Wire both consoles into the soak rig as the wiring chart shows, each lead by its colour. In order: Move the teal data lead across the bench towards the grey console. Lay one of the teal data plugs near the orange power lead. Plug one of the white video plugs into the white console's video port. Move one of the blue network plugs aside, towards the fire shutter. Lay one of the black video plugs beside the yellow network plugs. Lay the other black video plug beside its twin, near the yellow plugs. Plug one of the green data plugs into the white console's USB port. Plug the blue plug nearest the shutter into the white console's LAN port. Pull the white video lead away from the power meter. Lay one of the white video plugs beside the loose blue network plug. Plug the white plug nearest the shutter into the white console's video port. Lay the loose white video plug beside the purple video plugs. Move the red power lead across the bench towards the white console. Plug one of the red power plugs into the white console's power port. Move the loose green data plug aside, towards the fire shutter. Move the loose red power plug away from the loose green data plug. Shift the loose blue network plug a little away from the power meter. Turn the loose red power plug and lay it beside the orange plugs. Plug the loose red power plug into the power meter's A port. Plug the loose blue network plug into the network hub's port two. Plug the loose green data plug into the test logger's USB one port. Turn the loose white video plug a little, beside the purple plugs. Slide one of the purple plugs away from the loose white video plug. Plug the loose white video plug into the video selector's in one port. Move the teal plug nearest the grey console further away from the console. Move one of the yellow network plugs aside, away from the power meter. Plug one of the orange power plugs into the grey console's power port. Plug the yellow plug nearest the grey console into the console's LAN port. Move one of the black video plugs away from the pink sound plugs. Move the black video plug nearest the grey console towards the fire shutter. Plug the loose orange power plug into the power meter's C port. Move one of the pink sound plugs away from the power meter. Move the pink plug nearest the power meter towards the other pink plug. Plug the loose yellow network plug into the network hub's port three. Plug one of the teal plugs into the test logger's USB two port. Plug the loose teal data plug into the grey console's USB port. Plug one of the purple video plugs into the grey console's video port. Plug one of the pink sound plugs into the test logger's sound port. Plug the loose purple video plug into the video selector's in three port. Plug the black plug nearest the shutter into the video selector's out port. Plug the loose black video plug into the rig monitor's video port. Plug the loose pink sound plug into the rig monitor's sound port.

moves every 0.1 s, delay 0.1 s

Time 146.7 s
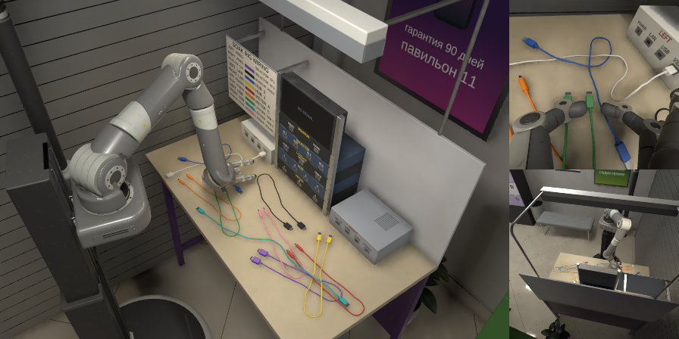C543 R465826587499569572598487514020t500477658i530625657m500521660r470622659e444682553

hold
R499505502500501500500
R497510504500502500500
R498512503
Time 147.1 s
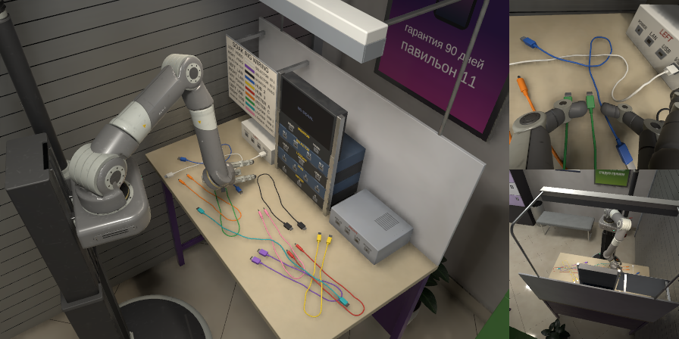C543 R465827588500569572598487513020t500477658i530625657m500521660r470622659e444683553

R500512500500501499500
R501509498
R500509499
R500509500500500499500
